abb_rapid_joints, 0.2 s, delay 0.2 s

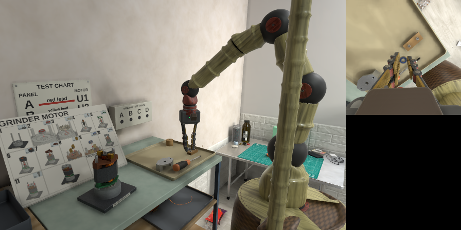R joints -11 -8 25 113 0 51 41, 443 82 61, 0 0 -100, -50 -87 0, 20. Torso joints 64. Camera -244 781 440, 74 -64 -22, -65 -76 0
MoveAbsJ [-11.1,-8.1,24.8,112.5,-0.1,50.9,41.2], vmax, fine, tool0;
g_MoveTo 20.3;
Set_torso [64.1];

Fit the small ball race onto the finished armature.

MoveAbsJ [-18.8,-8.1,22.6,110.0,0.3,55.2,43.6], vmax, fine, tool0;
g_MoveTo 14.4;
